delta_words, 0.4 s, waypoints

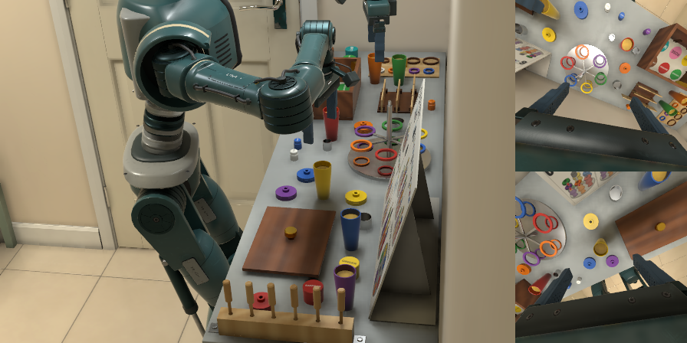R 73 822 1541, -1 100 1, -48 1 -88, 110. L 219 735 1747, 0 100 0, -1 0 100, 110. Base. Camera 1009, -4 52 86, 100 8 0

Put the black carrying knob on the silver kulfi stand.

R down 27 close 38 L left 7 down 8 away 25 ccw 4 close 12 B500500500
